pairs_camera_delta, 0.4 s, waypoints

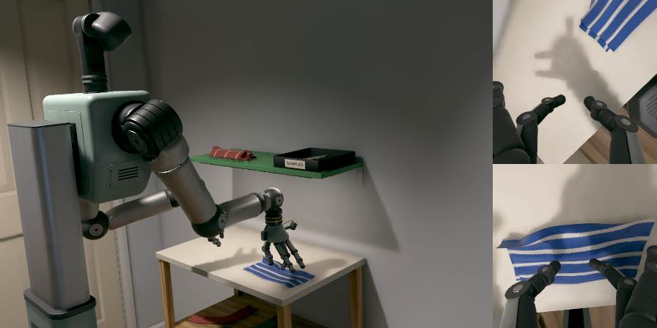R 107 346 1780, 8 98 20, 63 10 -77, 44, tips 0 -32 145, 23 102 129, 0 30 146, -23 102 129. L -100 277 1898, 35 83 43, -21 51 -83, 28, tips 0 23 145, 23 -102 129, 0 -22 146, -23 -103 129. Base. Camera 701, -6 -98 -18

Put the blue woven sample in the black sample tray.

R: position x=+1 y=+19 z=+3 rotation rx=+0.1 ry=+0.3 rz=-0.1 grip=-1 thumb thumb_x=+0 thumb_y=+0 thumb_z=+0 index index_x=+0 index_y=+0 index_z=+0 middle middle_x=+0 middle_y=+0 middle_z=+0 ring ring_x=+0 ring_y=+0 ring_z=+0 | L: position x=+0 y=+0 z=+0 grip=+1 thumb thumb_x=+0 thumb_y=+0 thumb_z=-1 index index_x=+0 index_y=+0 index_z=+0 middle middle_x=+0 middle_y=-1 middle_z=+0 ring ring_x=+0 ring_y=+1 ring_z=+0 | base forward=+0 left=+0 turn_left=+0.0
